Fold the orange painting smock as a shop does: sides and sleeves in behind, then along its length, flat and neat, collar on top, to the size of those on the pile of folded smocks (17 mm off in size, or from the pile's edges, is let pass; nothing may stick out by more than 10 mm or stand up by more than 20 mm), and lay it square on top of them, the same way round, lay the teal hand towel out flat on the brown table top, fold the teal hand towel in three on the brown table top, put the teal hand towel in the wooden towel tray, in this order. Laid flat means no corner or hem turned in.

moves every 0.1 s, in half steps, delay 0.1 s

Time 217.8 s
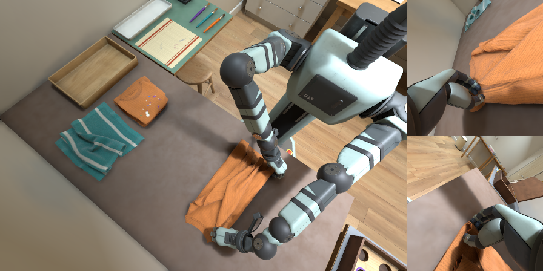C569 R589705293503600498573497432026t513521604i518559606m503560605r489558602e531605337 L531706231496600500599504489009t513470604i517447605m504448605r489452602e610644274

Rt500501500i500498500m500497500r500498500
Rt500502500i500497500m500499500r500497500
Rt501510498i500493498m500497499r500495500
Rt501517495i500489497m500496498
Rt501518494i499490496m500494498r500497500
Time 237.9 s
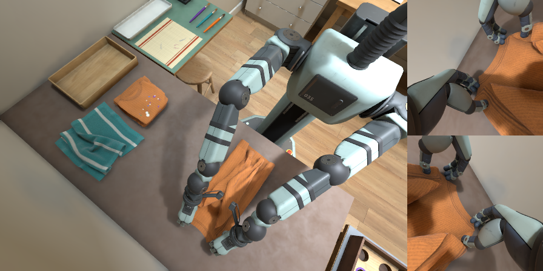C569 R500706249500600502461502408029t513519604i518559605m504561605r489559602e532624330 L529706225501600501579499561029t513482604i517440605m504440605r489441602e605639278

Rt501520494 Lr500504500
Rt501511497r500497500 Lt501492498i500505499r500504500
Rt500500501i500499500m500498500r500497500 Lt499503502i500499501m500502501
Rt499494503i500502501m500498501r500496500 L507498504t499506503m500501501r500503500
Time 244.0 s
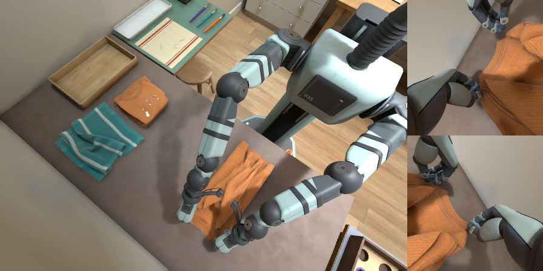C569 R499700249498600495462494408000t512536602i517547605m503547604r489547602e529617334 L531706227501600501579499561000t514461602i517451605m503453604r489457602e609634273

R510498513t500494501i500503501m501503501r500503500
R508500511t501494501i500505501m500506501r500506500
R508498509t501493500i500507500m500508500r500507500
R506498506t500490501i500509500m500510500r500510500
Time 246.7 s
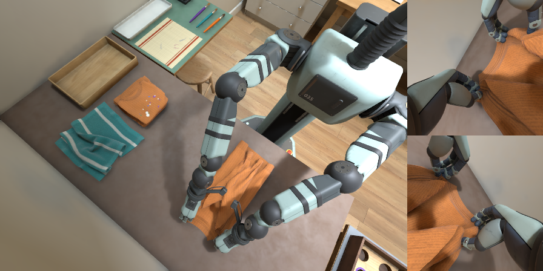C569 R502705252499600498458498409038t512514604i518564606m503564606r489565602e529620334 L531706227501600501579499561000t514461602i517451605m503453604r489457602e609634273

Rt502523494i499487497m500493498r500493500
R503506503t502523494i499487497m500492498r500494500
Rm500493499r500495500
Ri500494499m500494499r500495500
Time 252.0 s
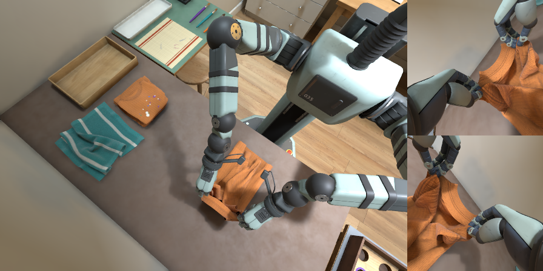C569 R516679269502599484459486410000t513537602i517548605m503549604r490544602e521596358 L546676246484599497575514565000t514461602i517451605m503454604r489457602e636605258

R516486518497500500500 L518484521500500503500
R510490513 L514488514500500503500
R507492510499500499500 L508492509
L506496506
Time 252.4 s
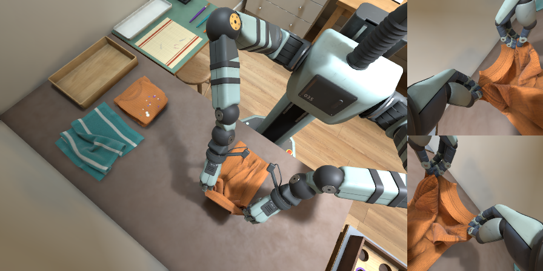C569 R519676273503598482459484410000t513537602i517548605m503549604r490544602e520594363 L550673250482598497574516565000t514461602i517451605m503454604r489457602e639601257

hold
L501498501
hold
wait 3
L499498501
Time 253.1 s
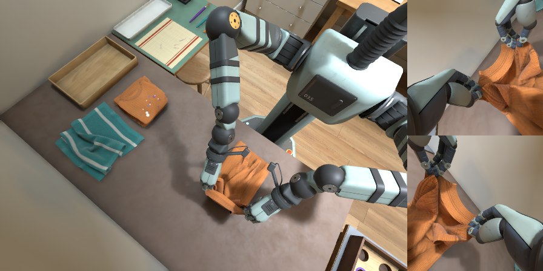C569 R519676273503598482459484410000t513537602i517548605m503549604r490544602e520594363 L550673251482598497574516565000t514461602i517451605m503454604r489457602e639601257

hold
L501500501
hold
hold
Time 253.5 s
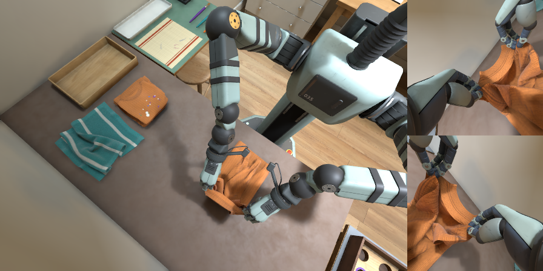C569 R518676273503598482459484410000t513537602i517548605m503549604r490544602e520594363 L549673251482598497574515565000t514461602i517451605m503454604r489457602e639601258

hold
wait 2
B491500500
B477500500
R507494507499500501500 B463500500
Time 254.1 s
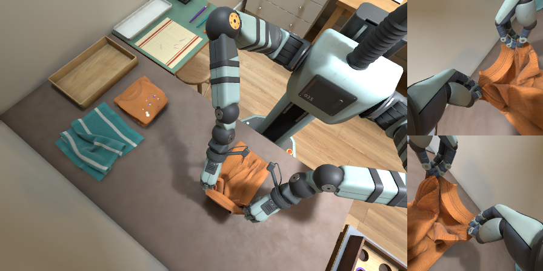C569 R520677275504598482459485410000t513537602i517548605m503549604r490544602e523593367 L551674253482598498574515565000t514461602i517451605m503454604r489457602e642601261

B457500500
B461500500
B474500500
B490500500
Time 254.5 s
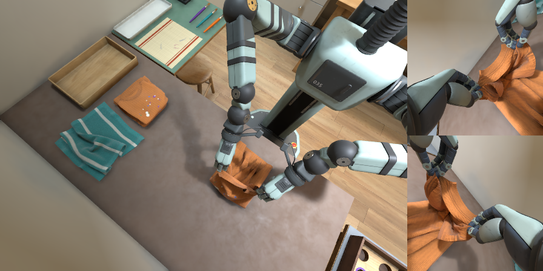C569 R532675290502598481459483410000t513537602i517548605m503549604r490544602e531593378 L562672268481598496574517565000t514461602i517451605m503454604r489457602e650601272

hold
L496504493501500501500
hold
hold
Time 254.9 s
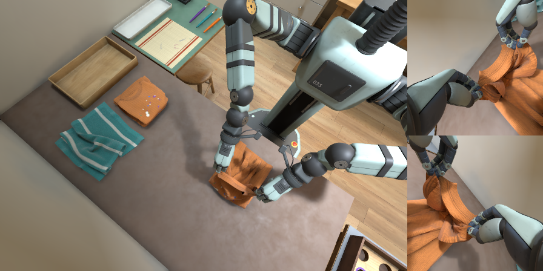C569 R530677288503598482459485410000t513537602i517548605m503549604r490544602e533594379 L561674266482598498574515566000t514461602i517451605m503454604r489457602e651602274

hold
hold
hold
hold
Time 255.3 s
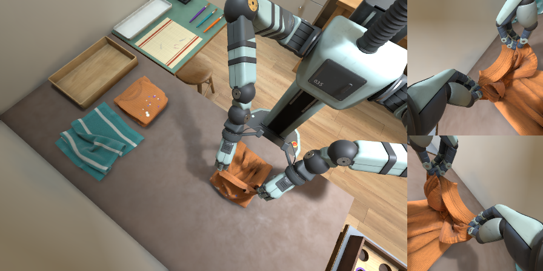C569 R531676290503598481459484410000t513537602i517548605m503549604r490544602e533593380 L562673267481598497574516565000t514461602i517451605m503454604r489457602e652601274

hold
hold
R506498506499500501500 L506498506499500501500
R506502508496500501500 L508504509499500504500
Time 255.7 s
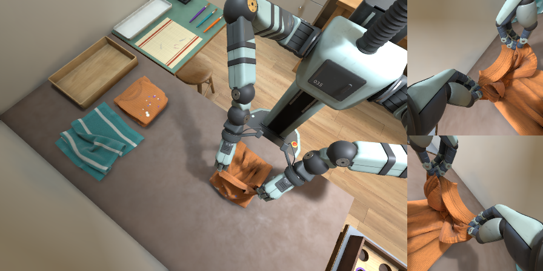C569 R531676290503598481459484410000t513537602i517548605m503549604r490544602e533593379 L562673267481598497574516565000t514461602i517451605m503454604r489457602e652601274

R508506511494502500500 L511508511497498506500
R513510516493502501500 L514512517496498507500
R516512521489502503500 L518516524494498508500
R517516525487502501500 L521520527494498511500
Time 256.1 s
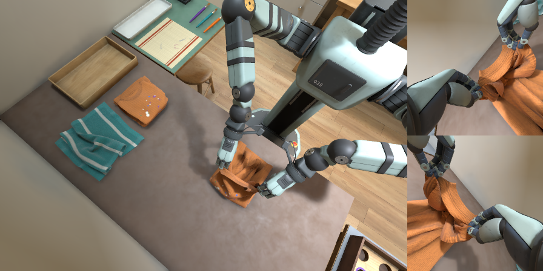C569 R533678292501597476458479412000t513537602i517548605m503549604r490544602e532594381 L564675270476597494572521566000t514461602i517451605m503454604r489457602e653602273

R520518528486502503500 L523522526493498513500
R521522527484500504500 L524526527493498513500
R521524527484500504500 L523528528491498511500
R521526527487500504500 L521528527491498511500
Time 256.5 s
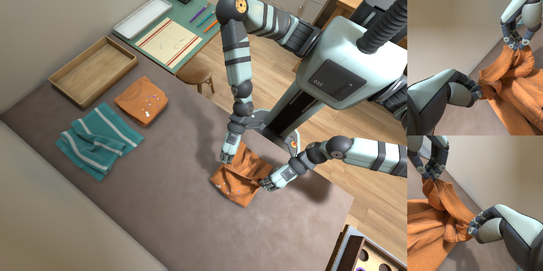C569 R537682297499594466458468415000t513537602i517548605m503549605r490544602e528599386 L569681275468594489569531565000t514462602i517452605m503454604r489457602e654605271

R520528526487500504500 L521528527491500511500
R520528526484500504500 L523532526491500511500
R520530523484500504500 L518532524491498511500
R518530521486500506500 L517534523491498511500e483536497
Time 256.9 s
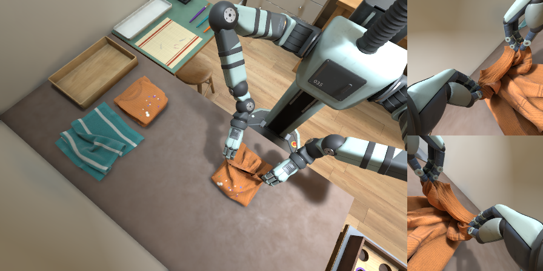C569 R542689303495589456458458420000t513537602i517548605m503549605r490544602e523611390 L573688281459589482565543563000t514462602i517452605m503454604r489457602e650612270

R517530520486502506500 L516534521493498510500
R517530517487502504500 L514534517491498508500
R513524513489500506500 L511528514493498507500
R507518510492500506500 L508522511494498506500
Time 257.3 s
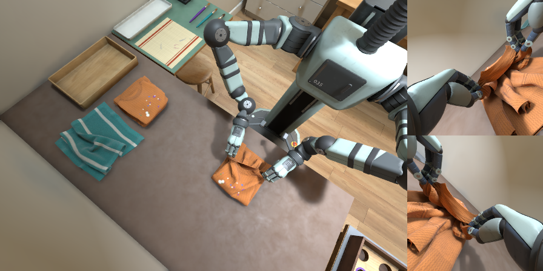C569 R544696307491586450459451423000t513537602i517548605m503549605r490544602e521623389 L575695284454586476561550561000t514462602i517452605m503454604r489457602e647617271

R507514507494502503500 L507516510496500504500
R507508504496502501500 L506508506497500503500
L504502501
R501500501499500501500
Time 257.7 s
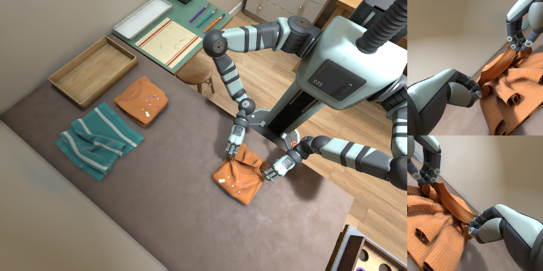C569 R545699308489584447459448425000t513537602i517548605m503549605r490544602e521631387 L576698285452584474559553560000t514462602i517452605m503454604r489457602e642619273

L501498501
hold
R504498501
hold
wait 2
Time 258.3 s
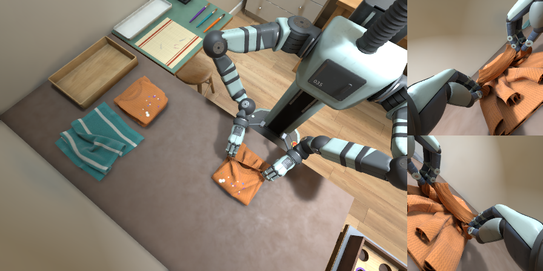C569 R545699308489584447459447426000t513537602i517548605m503549605r490544602e521632387 L576698285452584474559553560000t514462602i517452605m503454604r489457602e642619273

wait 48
R506498503499500501500 L504498504499500501500
R508498506496498501500 L507500507497500503500
R513500510493498504500 L510500510496500504500
R514502514492500506500 L511500514493500507500
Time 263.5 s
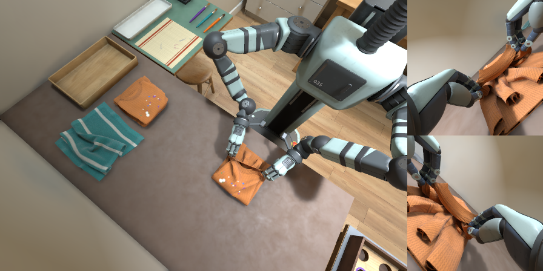C569 R545698308489583445460446426000t513537602i517548605m503549605r490544602e521633387 L577698286451583473559554560000t514462602i517452605m503454604r489457602e642619273

R517502517490500504500 L514502517493500507500
R516502518492500503500e504544510 L516504516494500506500
R514506517494500503500e506542514 L514506514496500504500
R511508514494500503500e506536514 L511508514496500504500
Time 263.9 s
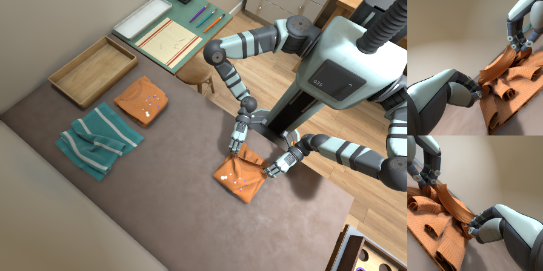C569 R548699312486579441462441429000t513537602i517548605m503549605r490544602e522643388 L579699289448579469556560557000t514462602i517452605m503454604r489457602e640623273

R507508510e504526513 L508508509
R504506507499500501500e504518510 L506506506
Re503508506
R504498501
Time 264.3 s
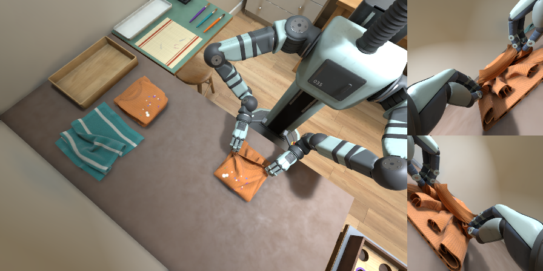C569 R549701314485578439463438431000t513537602i517548605m503549605r490544602e523649391 L581700291446578468555562556000t514462602i517452605m503454604r489457602e638626274

hold
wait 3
R503500500
R504500499
hold
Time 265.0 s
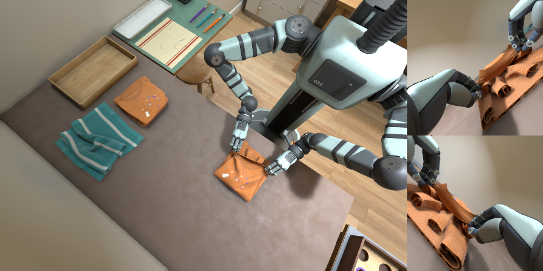C569 R549701314485578439463438431000t513537602i517548605m503549605r490544602e523649391 L581700291446578468555562556000t514462602i517452605m503454604r489457602e638626274

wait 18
Lt501489495i500510496
Rt502514494i500488496 Lt501492497i500508497m500503499
Ri500489496m500495498e500506511 Lt500493497m500502499
R503496503t501508497i501492497m500497499r500502500 L503498500t500497499i500505498m500501499r500498500
R503496503t500497501i501499499m500501500r500506500e500506514 Lt499505502i500501500m500497501r500494500
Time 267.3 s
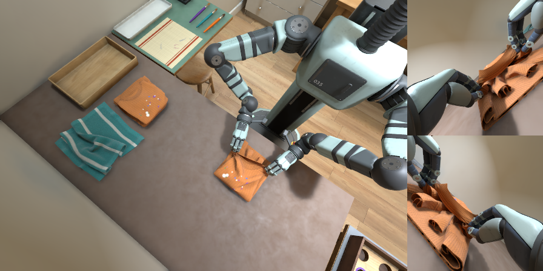C569 R549701313485578439463438431000t513537602i517548605m503549605r490544602e523650392 L581701291446578468555562556000t514462602i517452605m503454605r489457602e638626274

Rt499491502i501503500m500502500r500507500e501508513 Lt499511503i500497501m500495501r500492500
Rt499490502m500502500r500506500 L501498501t499511502i500497500m500495501r500493500
R501498501t499491502i500504501
Rt500496500i500502500 Lt500503500
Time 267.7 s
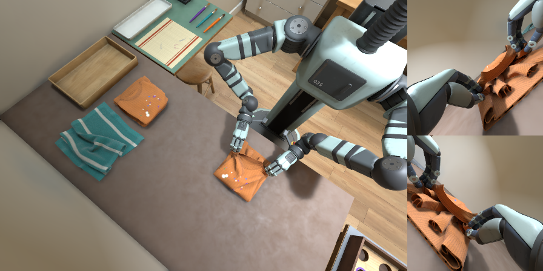C569 R549701314485578439463438431010t513529604i518551605m503551605r490551602e523651395 L581700291446578468555562556010t513472605i517449605m503449605r489449602e639626274

Rt500499500
Rt500499500i500502500m500502500r500503500 Lt500502500i500498500m500498500r500498500
R503498500e503506506 L503498500
Rt500497500i500503500m500503500r500503500e501508513 Li500498500m500498500r500498500
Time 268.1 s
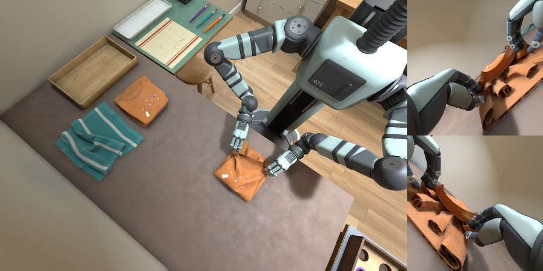C569 R549701314485578439463438431015t513526605i518553605m503553605r490553602e523651396 L581700291446578468555562556014t513474604i517447605m503447605r489447602e639625274

Rr500503500 Lt500503500i500497500m500497500r500497500
Rm500502500r500502500e501506513 L501496501t500502500
hold
hold
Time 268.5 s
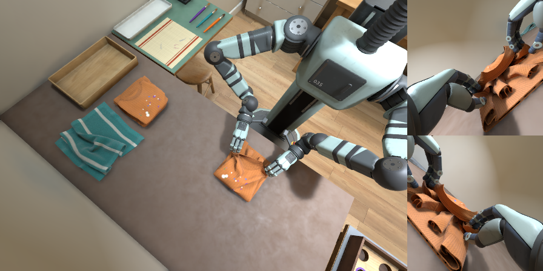C569 R549701314485578439463438431019t512524604i518555605m503556605r490556602e523653398 L581700291446578468555562556019t513477604i517445605m503445605r489444602e639625274

R503496500
Re501502504
hold
Re503508511
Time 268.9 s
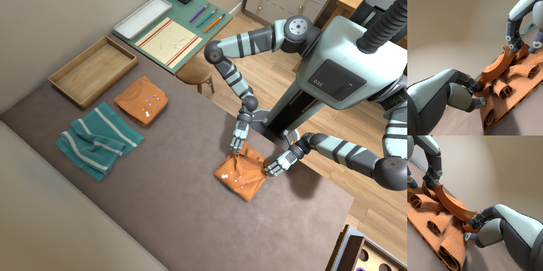C569 R549700314485578439463438430020t512523604i518555605m503556605r490556602e523653399 L581700291446578468555562556020t513477604i517444605m503444605r489444602e639625274

hold
hold
hold
hold
R504496504501500499500t500499500i500501500 L506496503501500499500t500501500
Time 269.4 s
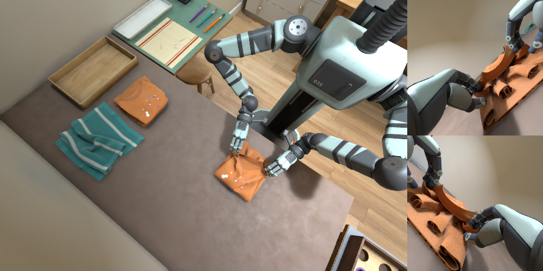C569 R549700314485578439463438431020t512523604i518555605m503556605r490556602e523654400 L581700291446578468555561556020t513477604i517444605m503444605r489444602e639625274

R504492510506500497500t500498500i500502500m500501500r500502500 L510492507504502496500t500502500i500498500m500499500r500498500
R506488514510498496500 L514488509507502493500
R506484517513496493500t500498500m500502500 L516484510510504490500m500498500
R501478518518494493500m500501500 L518480504513506487500t500501500
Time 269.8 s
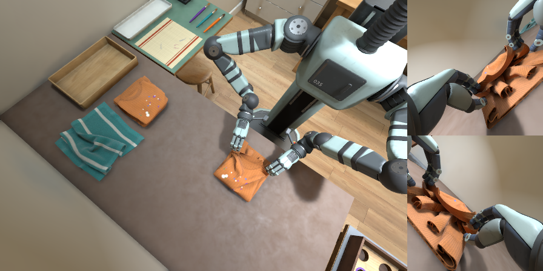C569 R550699316488581443462443427023t512522604i518557605m503557605r489558602e522651402 L583698292449581471559557558022t512478604i517443605m503443605r489442602e642625272

R499474518523492494500 L520474500513508484500
R496476518521492496500 L517474500510508484500
R493482516517494497500e499430533 L513476501509510486500e591550472
R493484513517494497500e501434518 L511478500507510487500e571576483
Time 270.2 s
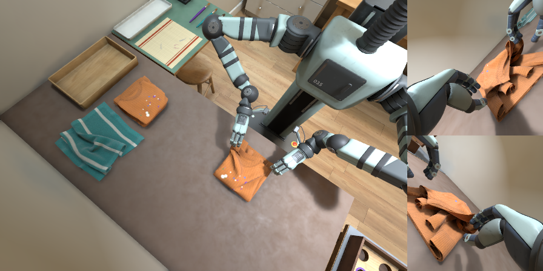C569 R549694320494589454464455418024t512521604i518557605m503558605r489558602e520636412 L586694292458589481568544559024t512479604i518442605m503442606r489442602e658625266

R490482513518492499500e503434517 L517476489504510487500e559566494
R482478518521490499500 L524472479504510482500e544518496
R473474521525486500500 L528470480504514479500e542476494
R467472521524484501500 L530472482504518479500e555466496
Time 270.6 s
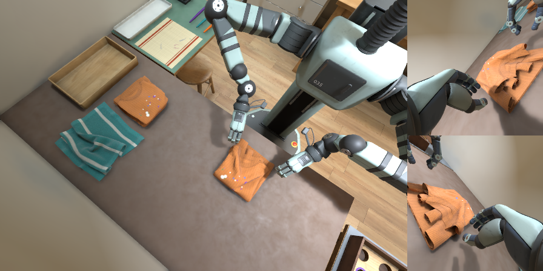C569 R545688323499595468471469410024t512521604i518557605m503558605r489558602e522619418 L591688289470595490579530553024t512479604i518442605m503442606r489442602e674634263

R466478520523484503500 L527478479506520480500
R467480515521482504500 L523480475504520482500
R466480514520482503500 L521482473501522484500
R466482514516482501500 L521486473500522486500
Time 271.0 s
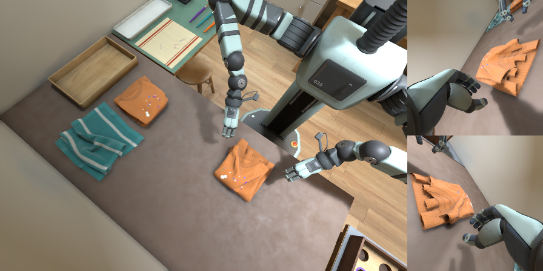C569 R538684327501599483484483403024t512521604i518557605m503558605r489558602e524614422 L597684284483598496590517540024t512479604i518442605m503442606r489442602e686629263

R469486511511482503500 L518488473499520487500
R475490508510484504500 L516492479500518489500
R480494506507486504500 L513494484501514493500
R487496504503490503500 L509494489500510497500
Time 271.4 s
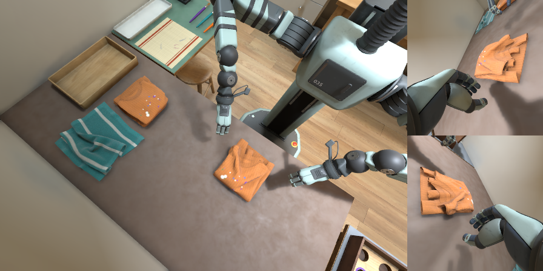C569 R532682329500599490495490401024t512521604i518557605m503558605r489558602e525612423 L600683279490599498595510529024t512479604i518442605m503442606r489442602e691627264

R493496504501496501500 L506496494499506499500
R499498501501498501500
R501498501
hold
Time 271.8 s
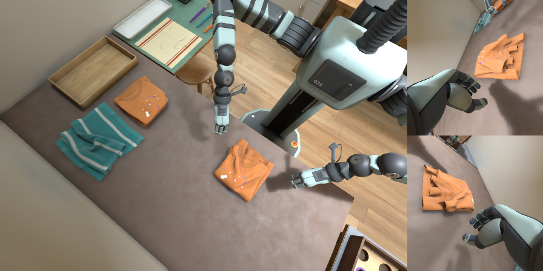C569 R530682330500600491499491400024t512521604i518557605m503558605r489558602e525612423 L601682278491600498596509525024t512479604i518442605m503442606r489442602e693627265

hold
R506500500 L499500504499498501500
R513500499503500500500i500501500r500499500 L496502507499498504500t500501500i500499500r500499500
R520500497t500501500i500500501m500499500 L493502510497496508500
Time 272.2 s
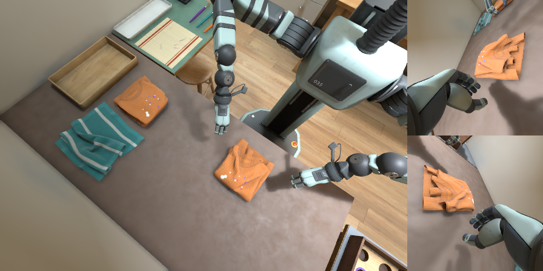C569 R532682330500600492499492400024t512521604i518557605m503558605r489558602e525611423 L600682278490599497596511526024t512479604i518442605m503442606r489442602e693627264

R525502497506502500500i500499500m500498500 L490502513496492513500t500502500m500499500r500499500
R535504496508502500500t501504500m500499500r500499500 L486504517493490516500
R542506494508500500500t501510498i500495498m500497499r500498500 L480508520491490520500i500499500m500498500r500499500
R547510490510500501500t501500500i500499500m501500500 L477510523491488523500
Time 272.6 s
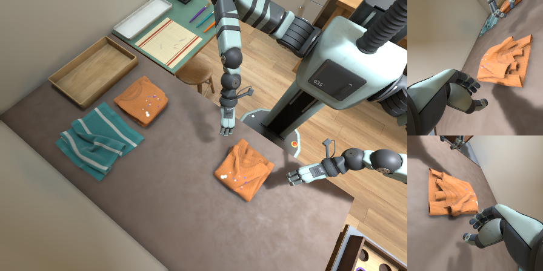C569 R537683328500600496498496400021t513523604i518556605m503556605r490557602e525608418 L597683281481598492593521531026t512480604i518442605m503441606r489441602e692629264

R551512489511502500500t500504499i500497500m500498500r500498500 L474510525491488523500t500502500i500498500m500498500r500498500e484546499
R555516487511502500500t499497501i500502501m500500501r500499500e502478434 L470514527491488523500
R555520487510500499500t499501500i500498500m500497500r500497500e504484431 L469516525491488523500i500498500
R547520487507500499500t500502500m500499500r500498500e507488436 L474514523493492518500t501502500i500498500m500498499r500498500
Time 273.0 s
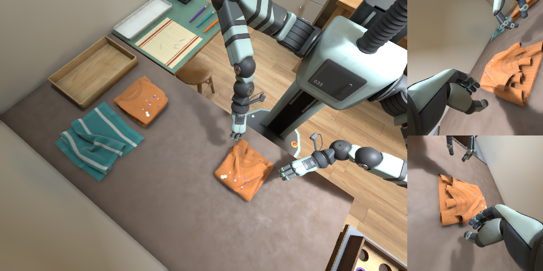C569 R550687325500600506498506400017t513526604i518555605m503555605r490554602e525601402 L589687286464592482584540538030t512482604i518439605m503439606r489439602e688643265

R537516489506500500500t501510497i500493498m500497498 L480510517496494513500
R533514490t500500501i500499500m500498500 L480506514497494511500m500499500
R534516489503500500500t500503500i500498500m500498500r500498500 L480508511497494511500t500502500i500498500m500498500r500498500
R542524483503500500500t499495502i500502501m500501501r500499500 L477516511496494510500
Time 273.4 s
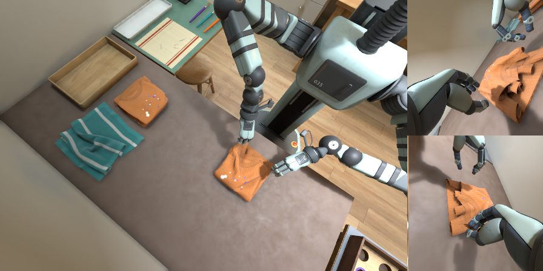C569 R556690323500600508498508400009t513530603i518551604m503552605r490553602e526599393 L585690289459589479579546540033t513483604i518438605m503438605r489437602e687652267

R551532477503500500500t500499500m500501500r500499500 L473524513496496507500
R551538475t501507498i500497499m500498499 L472528511
R545540475t500499500i500500501m500499500 L475526511497498503500
R537536480t500503499i500499500 L479524510
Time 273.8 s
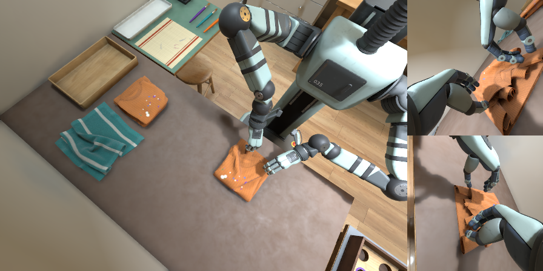C569 R567698318501599510497510401007t513531603i518550605m503552605r490552602e530600377 L580696292457587476577549541036t513485604i518436605m503436605r489436602e677661270

R527530485t501508497i499495498m500498499 L483520508
R518520490t500497501i499500500m500499500 L490514504e496512507
R511512494i500501501 L496508504
R506506497 L500504503
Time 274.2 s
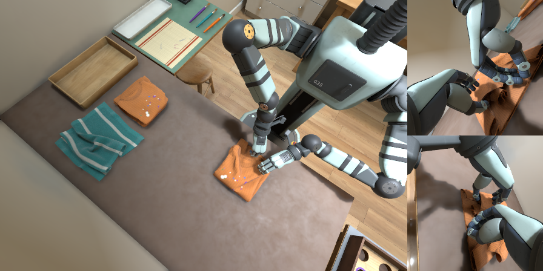C569 R572704314501599510497510401004t513533603i517549604m503550604r490552602e533605367 L576700293457587476576550541036t513485604i518436605m503436605r489436602e672665272

hold
hold
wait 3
R500498503
hold
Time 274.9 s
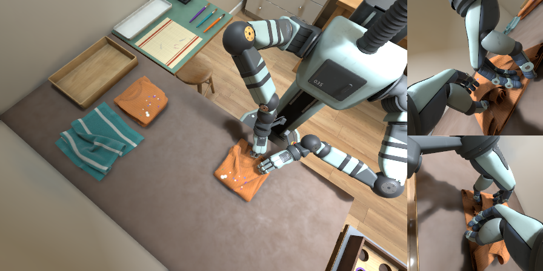C569 R572704314501599510497510401010t513528604i518550606m503551605r490552602e533605366 L576700293456587476576550541036t513485604i518436605m503436605r489436602e672666272

R500500503
hold
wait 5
R501502501 L499502504
R501504501 L497506503
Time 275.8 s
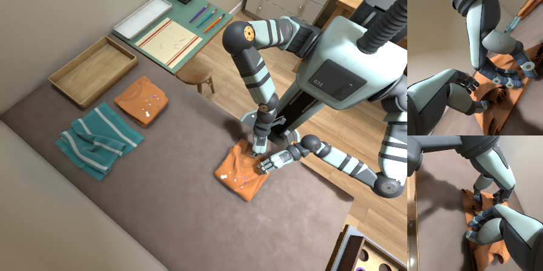C569 R572704314501599510497510401010t513528604i518550606m503551605r490552602e533605366 L576700293456587476576550541036t513485604i518436605m503436605r489436602e672666272

R501508501 L494508500501500501500
R501510501 L490508499
R500508503501500501500 L492504497
R500508503501500501500m500501501r500500501 L494502497
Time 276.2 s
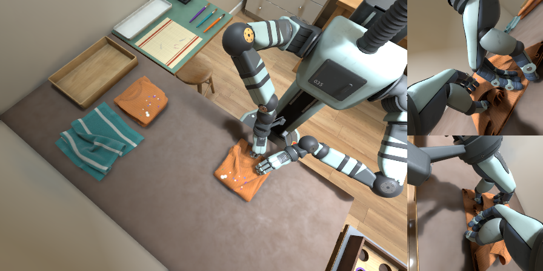C569 R572705314500600510497510401009t513528604i517549605m503550604r490550601e533606366 L574702293456587476576550542036t513485604i518436605m503436605r489436602e671666273

Ri500502500 L497500497
Rm500502502r500501501
R500508506i500503501
Ri500503501m500503502r499502501
Ri500504501m500504502r499503501 Lt500498500i500501500m500501500r500502500
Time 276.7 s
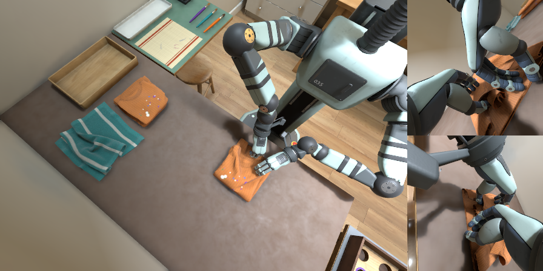C569 R572705314500600510497510400009t513528604i517549605m504549605r490550602e533606365 L574702292456587476576550542036t513485604i518436605m503436605r489436602e671666272

L501498501t500496500r500504500
R500506506 L501498499t501490499i500505500m501502500r500505500
Ri501504501r500503501 L500498497t501483496i500509498m501504499r500504500
R500506503m499504502 L500498497t501481495i500511498m500506499r500503500
L501496499t501485495i500509498m500506499r500504500
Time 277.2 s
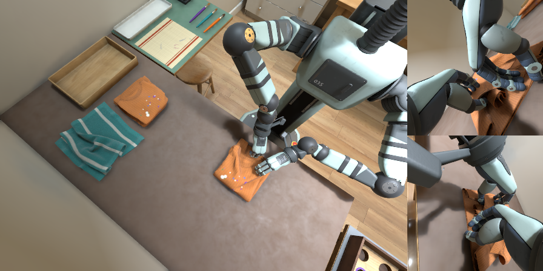C569 R572705314500600510497510401010t513528604i517550605m503550605r489551602e533606365 L574702291456587476576550541024t513476603i518441605m504438605r489441602e672665272

L501496499t501491497i500507499m500506499r500504500
Ri500503501 L501498499i500505499m500505499r500504500
Rm500504501 L500498497t500496499i500505499m500504500r500504500
Lt500495499i499505499m500503500
